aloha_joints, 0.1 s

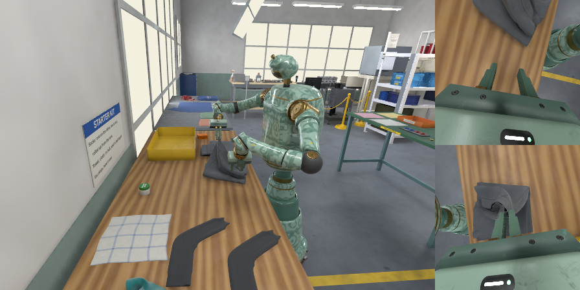R joints 57 52 -57 119 111 -83 -5, 414 -129 1016, 5 58 -82, 100 -8 1, 8. L joints 34 63 -37 119 118 -94 -23, 374 230 975, -2 -50 -87, -100 5 0, 44. Torso joints 376. Base. Camera 650 1280 1518, -15 -92 -36, -99 15 2
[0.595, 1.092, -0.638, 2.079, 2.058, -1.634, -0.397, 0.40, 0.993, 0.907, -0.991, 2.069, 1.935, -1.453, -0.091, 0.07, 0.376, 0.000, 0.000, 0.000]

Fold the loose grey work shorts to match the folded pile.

[0.592, 1.095, -0.635, 2.075, 2.061, -1.632, -0.404, 0.40, 0.997, 0.901, -0.993, 2.067, 1.933, -1.456, -0.085, 0.04, 0.376, 0.003, 0.021, 0.000]
